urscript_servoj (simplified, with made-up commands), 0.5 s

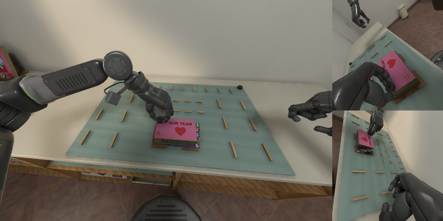R joints 111 99 -72 114 117 -81 -26, 370 -403 147, 0 0 -100, 70 71 0, 18, tips 17 23 106, 17 70 108, 6 43 74, -10 40 66, -21 39 60. L joints 106 36 -82 105 113 -66 -30, 445 24 84, -1 0 -100, 12 99 0, 19, tips 16 -29 124, 23 -65 125, 5 -62 125, -10 -43 56, -22 -42 51. Torso joints 148. Base. Head 0 36. Camera 189 -1 420, 66 0 -75, 0 -100 0
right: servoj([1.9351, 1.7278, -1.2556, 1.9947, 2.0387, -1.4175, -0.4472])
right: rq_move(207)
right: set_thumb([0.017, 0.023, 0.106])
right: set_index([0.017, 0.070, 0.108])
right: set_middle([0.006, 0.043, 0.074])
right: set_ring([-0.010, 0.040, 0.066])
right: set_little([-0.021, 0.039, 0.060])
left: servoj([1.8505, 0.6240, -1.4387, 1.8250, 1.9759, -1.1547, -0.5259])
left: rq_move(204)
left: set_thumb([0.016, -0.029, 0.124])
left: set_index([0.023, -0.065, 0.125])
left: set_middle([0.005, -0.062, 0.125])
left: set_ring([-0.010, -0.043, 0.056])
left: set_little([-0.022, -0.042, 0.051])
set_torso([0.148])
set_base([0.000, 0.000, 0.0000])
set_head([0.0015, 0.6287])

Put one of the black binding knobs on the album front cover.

right: servoj([1.9364, 1.7278, -1.2538, 1.9966, 2.0392, -1.4190, -0.4448])
right: rq_move(205)
right: set_middle([0.006, 0.044, 0.074])
right: set_ring([-0.010, 0.040, 0.065])
left: servoj([1.7911, 0.2803, -1.3623, 1.3758, 2.1902, -1.8324, -1.5769])
left: rq_move(243)
left: set_thumb([0.015, -0.041, 0.121])
left: set_index([0.023, -0.059, 0.123])
left: set_middle([0.006, -0.056, 0.122])
left: set_little([-0.021, -0.041, 0.052])
set_base([0.000, 0.000, 0.0004])
